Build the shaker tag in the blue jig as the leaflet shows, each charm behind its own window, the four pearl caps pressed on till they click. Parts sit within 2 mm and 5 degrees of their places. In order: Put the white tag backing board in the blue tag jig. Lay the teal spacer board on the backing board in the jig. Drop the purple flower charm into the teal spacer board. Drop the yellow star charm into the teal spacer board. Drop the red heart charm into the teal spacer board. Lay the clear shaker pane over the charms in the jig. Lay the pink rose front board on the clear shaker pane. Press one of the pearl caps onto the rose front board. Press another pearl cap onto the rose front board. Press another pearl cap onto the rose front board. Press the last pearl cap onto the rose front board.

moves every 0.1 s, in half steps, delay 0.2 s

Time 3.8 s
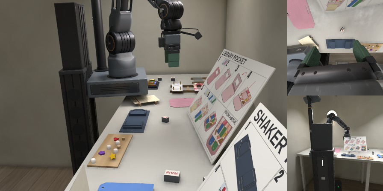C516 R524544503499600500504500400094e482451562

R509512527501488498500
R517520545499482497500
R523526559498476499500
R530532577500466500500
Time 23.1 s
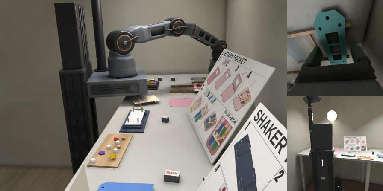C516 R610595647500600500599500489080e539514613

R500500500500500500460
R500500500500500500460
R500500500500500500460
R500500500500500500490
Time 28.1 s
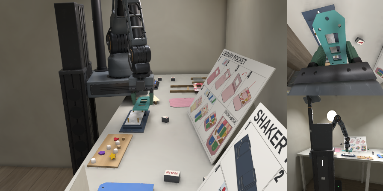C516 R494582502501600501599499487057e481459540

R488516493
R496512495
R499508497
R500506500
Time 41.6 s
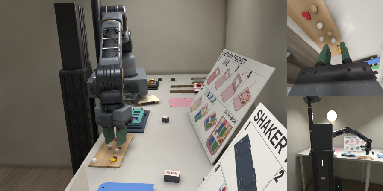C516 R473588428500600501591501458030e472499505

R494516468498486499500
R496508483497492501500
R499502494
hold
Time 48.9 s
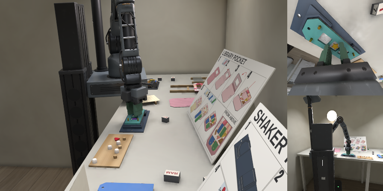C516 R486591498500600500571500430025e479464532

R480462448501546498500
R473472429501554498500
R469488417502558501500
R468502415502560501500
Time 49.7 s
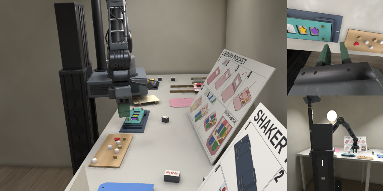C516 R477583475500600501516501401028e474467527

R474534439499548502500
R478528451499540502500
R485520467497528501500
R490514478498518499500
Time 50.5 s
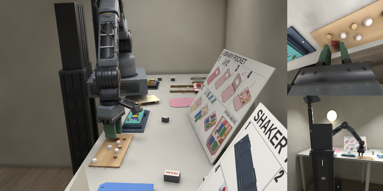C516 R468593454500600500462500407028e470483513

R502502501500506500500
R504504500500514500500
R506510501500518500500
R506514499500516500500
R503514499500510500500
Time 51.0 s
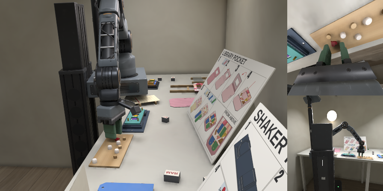C516 R469593455500600500458500409028e470483513

R503510499
R502506501
R500504500
hold
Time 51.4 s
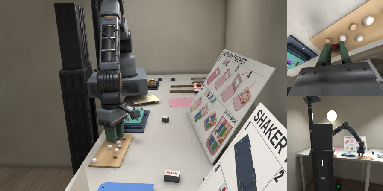C516 R470596454500600500451500413028e470485512

R500502500
R500500500500500500497
hold
R500500500
hold
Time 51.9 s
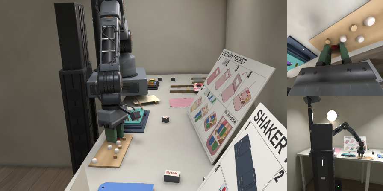C516 R470597454500600500451500413028e470485512

R500500500500500500497
R500500500500500500497
R499500502500500500497
R500500500500500500497
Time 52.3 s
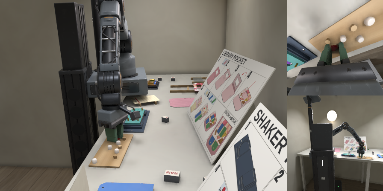C516 R470597454500600500451500413023e470485512

R500500500500500500497
R500500500500500500497
R502500501500500500497
hold
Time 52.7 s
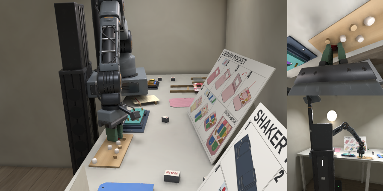C516 R469597454500600500451500413017e470485512

R500500500
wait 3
R500486500
R502474501500502500500
R502472504500516500500
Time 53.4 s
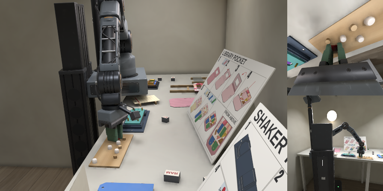C516 R470597454500600500451500413016e470485512

R504476509500532500500
R507478516500546500500
R508476521500554500500
R510478525502558501500
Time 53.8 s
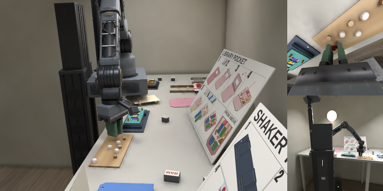C516 R470592455500600500441500419016e470481514

R509480527503558499500
R511482528501558498500
R510482530500558500500
R510482530500558500500
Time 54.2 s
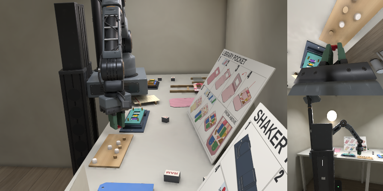C516 R472587460500600500414500449016e471476518

R511484528500558500500
R512486531501560498500
R512486531501560498500
R512488531500558500500
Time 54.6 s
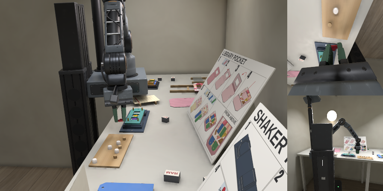C516 R474584466500600500401500483016e472471523

R511490532502558501500
R512492533503558499500
R512492533501558498500
R512494533500558500500
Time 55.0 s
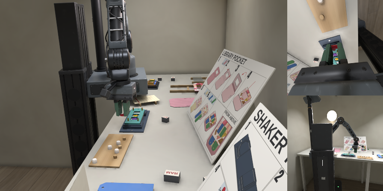C516 R476581472500600500403500526016e473467528

R511494532500558500500
R511496532500558500500
R512498533500560500500
R512500533500560500500
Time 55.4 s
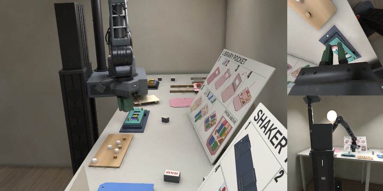C516 R479580480500600500426500567016e474464532

R512500533503558499500
R512502533501558498500
R512504533500558500500
R512506533500558500500
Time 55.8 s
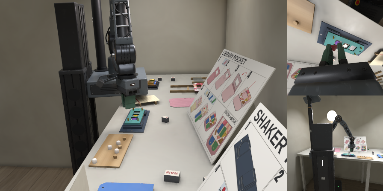C516 R481580487500600500461500592016e475461536

R512506533500560500500
R512508533501560498500
R513510532501558498500
R512512531502558501500
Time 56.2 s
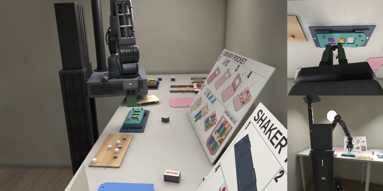C516 R484581494500600500503500600016e477459539

R512514531502558501500
R512516531500558500500
R511518528500556500500
R510518522500548500500
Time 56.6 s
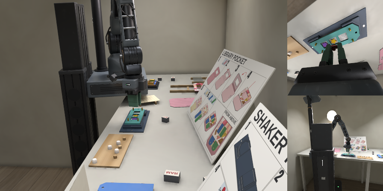C516 R487583500500600500544500590016e478459540

R507516516500540500500
R504512509500528500500
R501510506500518500500
R501512503500510500500
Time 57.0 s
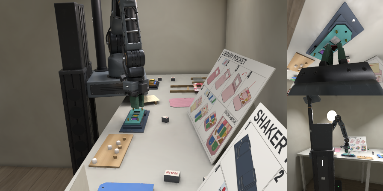C516 R489587505500600500572500569016e480460539

R500516500
R500516500
R500512500
R500508500
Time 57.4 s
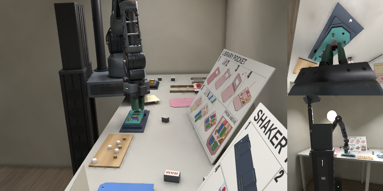C516 R489589506500600500578500562016e481461536

R500506500
hold
hold
R500500500
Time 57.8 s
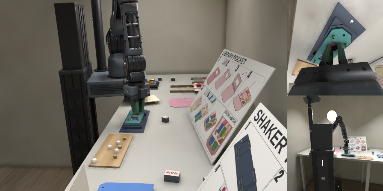C516 R489592506500600500578500562016e482463535

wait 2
R500502500
hold
R500502500
R500502500
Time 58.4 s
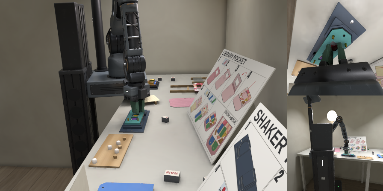C516 R489592506500600500578500562016e482463534

hold
R500502500500500500506
R500500500
hold
hold
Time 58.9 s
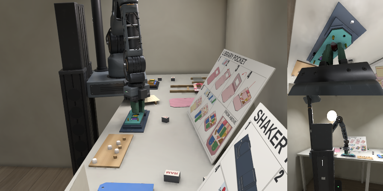C516 R489592506500600500578500562016e482463534

hold
hold
R500486500
R504472500500498500500
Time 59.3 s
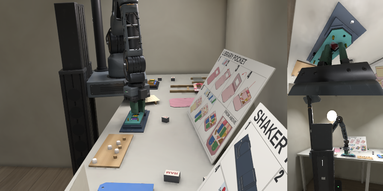C516 R489592506500600500578500562022e482463534

R521458504500488500500
R543452510500476500540
R569450521500464500540
R587454534501456498540
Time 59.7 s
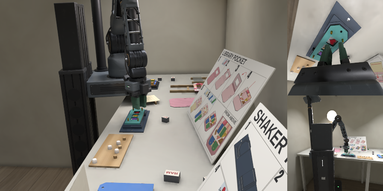C516 R492586506500600500574500567022e482460539

R596460547501454498540
R595464556501452498540
R591468565501454498536
R586474574501454498500
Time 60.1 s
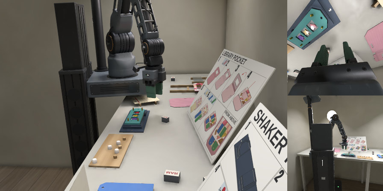C516 R509577514500600500551500586048e486455550

R580480580501454498500
R577482585501454498500
R571486591501456498500
R568490596501456498500
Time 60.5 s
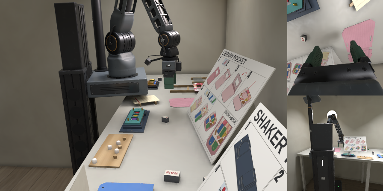C516 R525572527500600500523500597080e489453561

R563494600502456501500
R559496599502458501500
R555498602503458499500
R551502604501458498500
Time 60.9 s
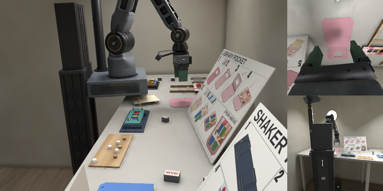C516 R539569547500600499491501600080e492452568

R547504606501458498500
R545506607503458499500
R544510609503458499500
R543512611503460499500
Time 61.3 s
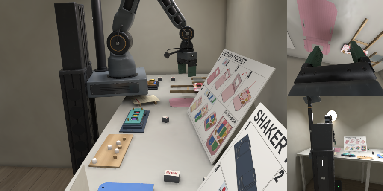C516 R551569571500600499459501591080e497453575

R541514609503460499500
R537514607503460499500
R536518609500460500500
R535520611500460500500
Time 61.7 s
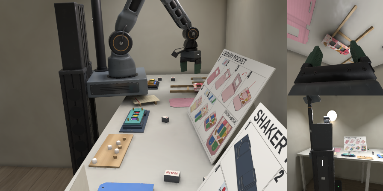C516 R559572593500600500434500575080e505457583

R535522611503462499500
R535524608503462499500
R535526608501462498500
R536528606500462500500
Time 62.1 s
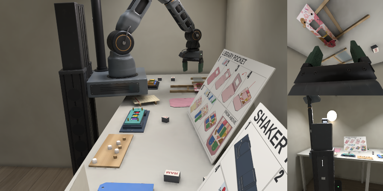C516 R565575613500600500417500556080e512463594

R537530605502464501500
R537534600503466499500
R532532585501470498500
R526530568501476498500
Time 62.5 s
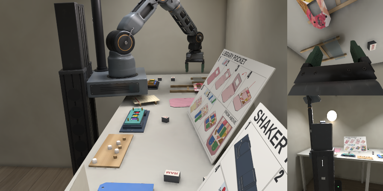C516 R574581638499600500404500529080e519472606

R519524545503482499500
R514520527502488501500
R507512511
R502506504
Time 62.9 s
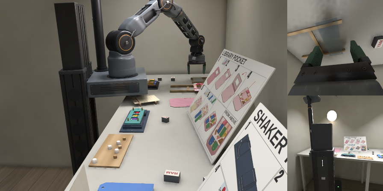C516 R578586651500600500401500513080e524482614

R500500500501500498500
hold
hold
R505506496
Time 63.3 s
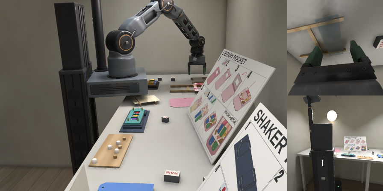C516 R579587652500600500401500512080e525484615

R507514493500498500500
R508524491
R505530491500498500500
R503528495
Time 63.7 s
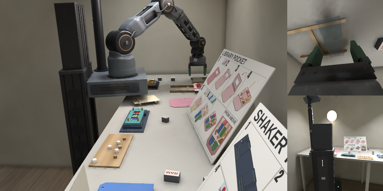C516 R580589651500600500401500512080e525485615

R501524498500500500490
R500518500
R500510500
R500504500
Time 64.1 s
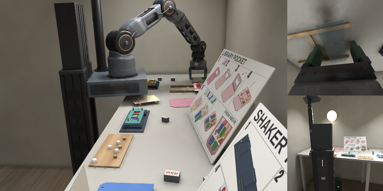C516 R580595650500600500401500511080e527489616

hold
R500500500500500500460
R500500500500500500460
R500500500500500500460
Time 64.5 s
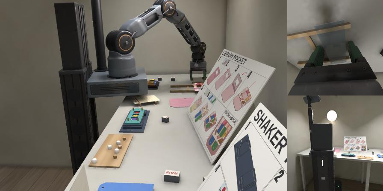C516 R580596650500600500401500511070e528489616

R500500500500500500490
R500500500500500500490
R500500500500500500490
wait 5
R500486500
R498472496
R493458481
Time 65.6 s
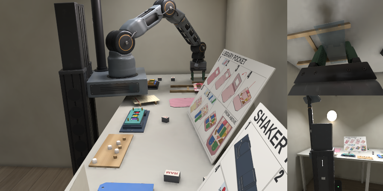C516 R581596650500600500401500511055e528490616

R484452462
R474452435
R468456415
R466462402
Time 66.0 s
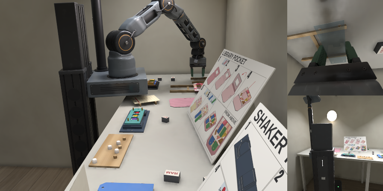C516 R579588646500600501401500511055e525483613

R466468399
R467474397
R468478396497502501500
R468480396
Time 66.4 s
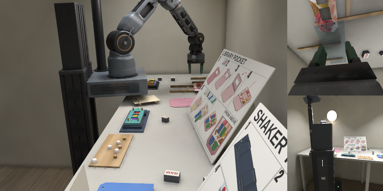C516 R573581630500600501401500511055e519470602

R466484395
R466486395
R464488394
R463490395
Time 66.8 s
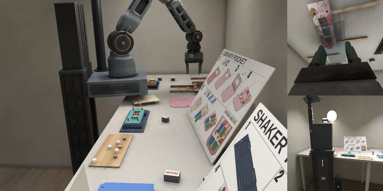C516 R565576606500600500401500512055e512462591

R462492394
R462494394
R459496395
R455498397
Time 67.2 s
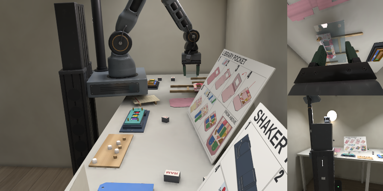C516 R558574587500600501401500512055e506457581

R454498399498502499500
R451500400
R448502400
R445504403
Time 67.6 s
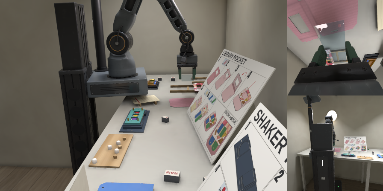C516 R548573563500600501401500512055e500454572

R442506403
R438508406
R434510408
R432512412
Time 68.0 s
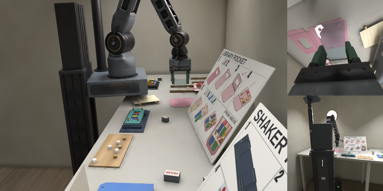C516 R538574545501600501401500512055e495454565

R428512414
R424514418
R422516421497502501500
R417520425
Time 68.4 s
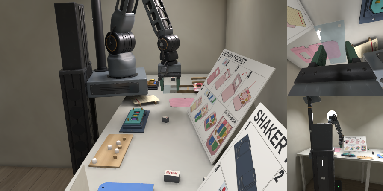C516 R522576525501600501401500512055e491454556

R415522429
R413524435
R414526441
R423526453
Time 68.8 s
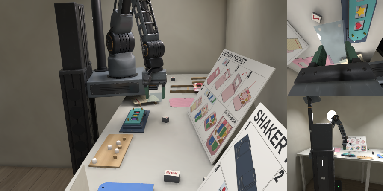C516 R508579511501600501401501513055e486457547

R438524464
R457522478
R475520487499500502500
R490516494
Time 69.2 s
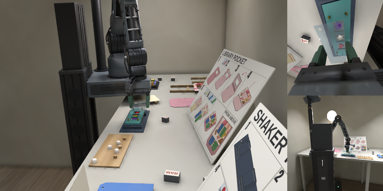C516 R490585500501600500401501513055e480460538

R497512498
R498508499
R500506500
R500504500
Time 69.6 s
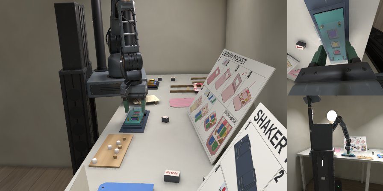C516 R486588498500600500401500513055e479463534

R500504500
R500502500
hold
hold
